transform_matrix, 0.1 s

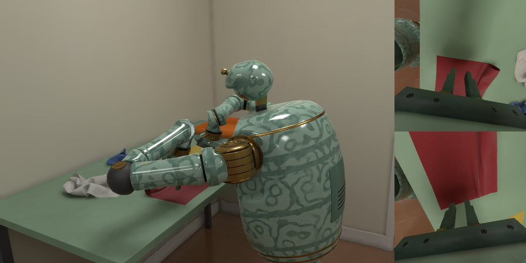R 416 -126 62, 26 -1 -97, 97 0 26, 22. L 414 111 61, 25 1 -97, 97 0 25, 22. Base. Camera -292 1060 548, 52 -82 -24, -85 -52 -5
right matrix: 0.001 0.965 0.262 0.416 1.000 0.002 -0.013 -0.126 -0.014 0.262 -0.965 0.062; gripper: 0.022
left matrix: 0.001 0.969 0.248 0.414 1.000 -0.003 0.007 0.111 0.008 0.248 -0.969 0.061; gripper: 0.022
base: 0.000 0.000 0.000

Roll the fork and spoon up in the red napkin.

right matrix: 0.000 0.987 0.159 0.402 1.000 0.002 -0.014 -0.126 -0.015 0.159 -0.987 0.053; gripper: 0.025
left matrix: 0.001 0.990 0.144 0.400 1.000 -0.002 0.005 0.111 0.005 0.144 -0.990 0.051; gripper: 0.025
